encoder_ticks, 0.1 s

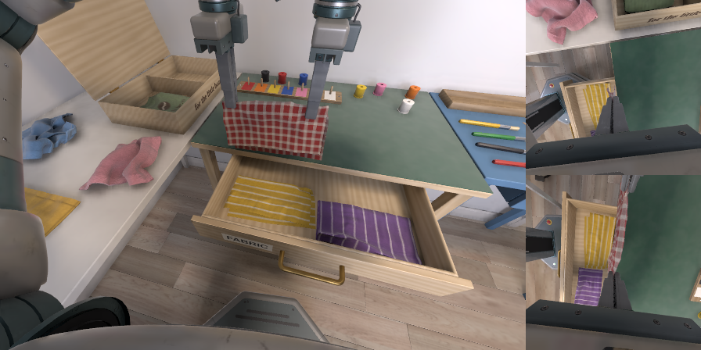R joints 122 23 -95 102 -60 91 -5, 522 -50 964, 0 0 -100, 99 -12 0, 2. L joints 115 32 -87 102 114 -100 -24, 545 135 964, 1 0 -100, 99 -12 1, 2. Torso joints 472. Base. Camera 132 10 1193, 64 8 -76, 12 -99 0
3435,2306,965,3204,1363,3084,1989,2,3359,2415,1053,3214,3344,907,1777,2,472,0,0,2048

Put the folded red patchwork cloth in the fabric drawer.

3458,2342,964,3281,1386,3069,2023,0,3368,2407,1065,3271,3371,923,1843,0,471,0,0,2048
